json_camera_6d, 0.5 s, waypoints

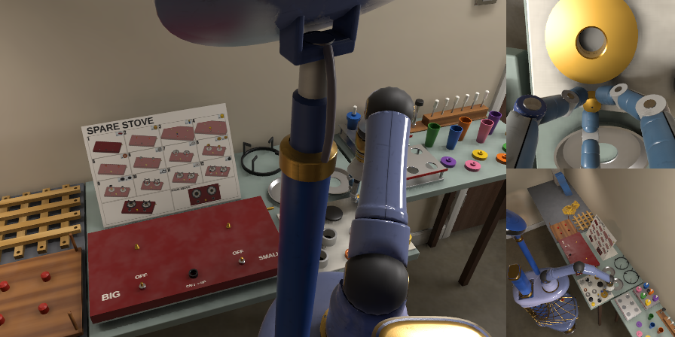R 325 85 1362, 1 78 63, -100 -4 6, 13, tips 0 -12 146, 12 7 146, -15 8 146. Base. Camera 948, -1 -78 -63
{"arm": {"position": [0.325, 0.085, 1.362], "rotation": [-0.074, 0.625, -0.777, -0.997, -0.039, 0.063], "gripper": 0.013, "thumb": [0.000, -0.012, 0.146], "index": [0.012, 0.007, 0.146], "middle": [-0.015, 0.008, 0.146]}, "base": [0.000, 0.000, 0.000]}

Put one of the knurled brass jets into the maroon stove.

{"arm": {"position": [0.257, 0.074, 1.322], "rotation": [0.155, 0.619, -0.770, -0.988, 0.104, -0.115], "gripper": 0.000, "thumb": [0.000, -0.005, 0.142], "index": [0.004, 0.002, 0.141], "middle": [-0.007, 0.004, 0.142]}, "base": [0.000, 0.000, 0.000]}
